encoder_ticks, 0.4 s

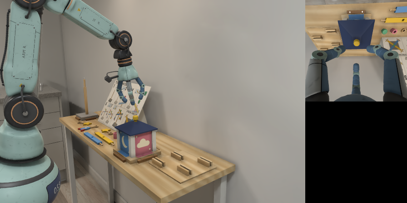R joints -27 -6 118 -5 49 -59, 344 172 255, 16 9 -98, 2 100 9, 60, tips 0 -38 147, 33 19 147, -33 19 147. Torso joints 231. Base. Camera 335 -856 462, 9 97 -21, 100 -10 -2
1742,1978,3393,1990,2604,1377,60,0,-38,147,33,19,147,-33,19,147,231,0,0,2048

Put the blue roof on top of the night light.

1741,1966,3379,1992,2633,1375,60,0,-38,147,34,19,147,-33,19,147,231,0,0,2048
